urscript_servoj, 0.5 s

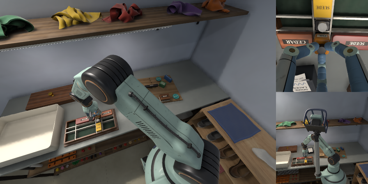R joints -41 48 87 -4 41 -17, 433 379 92, 2 1 -100, 48 88 2, 15, tips 0 -16 146, 13 7 146, -14 8 146. Torso joints 321. Base. Head -19 53. Camera 38 186 765, 57 -19 -80, -32 -95 0
servoj([-0.7132, 0.8425, 1.5128, -0.0744, 0.7169, -0.3011])
rq_move(229)
set_thumb([0.000, -0.016, 0.146])
set_index([0.013, 0.007, 0.146])
set_middle([-0.014, 0.008, 0.146])
set_torso([0.321])
set_base([0.000, 0.000, 0.0000])
set_head([-0.3229, 0.9209])

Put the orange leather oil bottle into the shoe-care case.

servoj([-0.7126, 0.8638, 1.5097, -0.0768, 0.6997, -0.2989])
rq_move(254)
set_thumb([0.000, -0.007, 0.142])
set_index([0.004, 0.001, 0.141])
set_middle([-0.005, 0.002, 0.141])
